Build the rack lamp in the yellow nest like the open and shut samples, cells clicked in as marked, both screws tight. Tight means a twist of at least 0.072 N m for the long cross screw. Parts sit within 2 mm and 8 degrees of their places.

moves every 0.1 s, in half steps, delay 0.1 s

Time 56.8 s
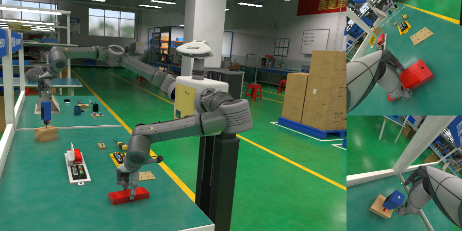C512 R322575681500600500416500555045t512509634i516593635m507547580r489543571e413514720 L465634520500600500551500414035t512487634i516419636m507453573r489456564e555549501

L501492502t501482498m500500497
L503484501t501482498m500499497r500499498e494492500
L503474501t501482498e498488501
L500460506500502500500t501482498m500499499r500498499e496482501
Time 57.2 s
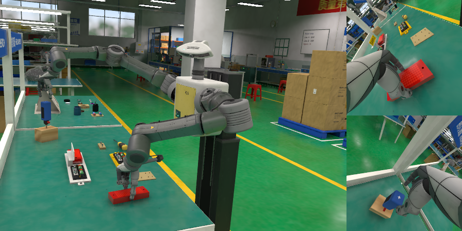C512 R322575681500600500416500555045t512509634i516593635m507547580r489543571e413514720 L465633520500600500551500414035t512487634i516419636m507453569r489455561e555549501

L497442516500508500500t501482498
L491440541500520500500t501482498
L482456584500540500500t501482498
L476478616500556500500t501482498
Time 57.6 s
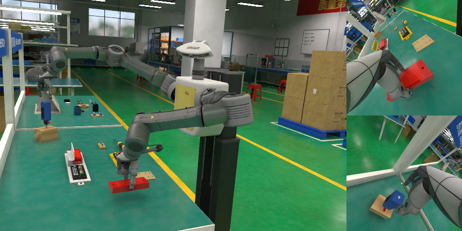C512 R322575681500600500416500555045t512509634i516593635m507547580r489543571e413514720 L464623524500600500545500411036t512487634i516419636m507452568r489453560e555544501

L471492626500564500500t501482498e399526503
L472498628502566499500t501482498e385526510
L473498630502566499500t501482498
L473498630500564500500t501482498
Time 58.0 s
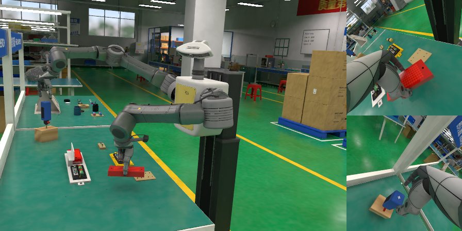C512 R321575681500600500416500555045t512509634i516593635m507547580r489543571e413514720 L458621549500600500503500400036t512487634i516419636m507452568r489453560e537548502

L473498630500564500500t501482498
L473498630500564500500t501482498e361522552
L472498628500564500500t501482498
L474498627500564500500t501482498
